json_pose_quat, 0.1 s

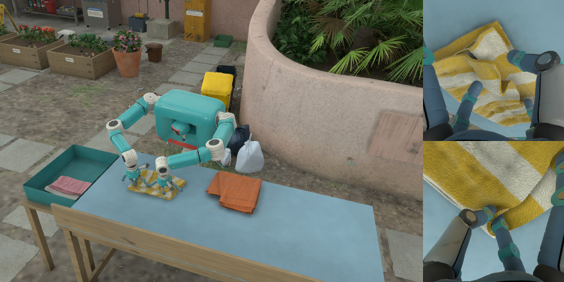R 522 -98 832, -14 -1 -99, 98 12 -14, 0, tips 0 -4 124, 82 0 119, 0 3 127, -81 0 119. L 515 104 863, -23 -7 -97, 94 22 -24, 45, tips 0 29 123, 94 0 111, 0 -29 124, -94 0 111. Base. Camera 1709 849 2095, -78 -32 -54, -41 91 5
{"right": {"position": [0.522, -0.098, 0.832], "rotation": [0.047, -0.663, -0.746, 0.050], "gripper": 0.000, "thumb": [0.000, -0.004, 0.124], "index": [0.082, 0.000, 0.119], "middle": [0.000, 0.003, 0.127], "ring": [-0.081, 0.000, 0.119]}, "left": {"position": [0.515, 0.104, 0.863], "rotation": [0.071, -0.616, -0.778, 0.101], "gripper": 0.045, "thumb": [0.000, 0.029, 0.123], "index": [0.094, 0.000, 0.111], "middle": [0.000, -0.029, 0.124], "ring": [-0.094, 0.000, 0.111]}, "base": [0.000, 0.000, 0.000]}

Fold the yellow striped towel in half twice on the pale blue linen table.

{"right": {"position": [0.523, -0.097, 0.832], "thumb": [0.000, 0.021, 0.104], "index": [0.077, 0.000, 0.121], "middle": [0.000, -0.037, 0.093], "ring": [-0.076, 0.000, 0.121]}, "left": {"position": [0.515, 0.104, 0.860], "rotation": [0.076, -0.615, -0.777, 0.113], "gripper": 0.048, "thumb": [0.000, 0.031, 0.123], "index": [0.097, 0.000, 0.108], "middle": [0.000, -0.030, 0.124], "ring": [-0.096, 0.000, 0.108]}}
